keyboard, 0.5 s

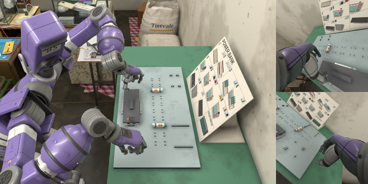R -30 786 539, 1 100 0, 99 -1 17, 26, tips 15 27 124, 24 67 125, 6 67 126, -10 40 66. L -27 810 911, 0 100 0, -68 -1 -73, 39, tips 14 -9 115, 15 -84 116, 7 -43 75, -10 -40 66. Base. Camera 911, -1 68 73, 100 1 0

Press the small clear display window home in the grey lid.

L> d8 r7 w118 e35
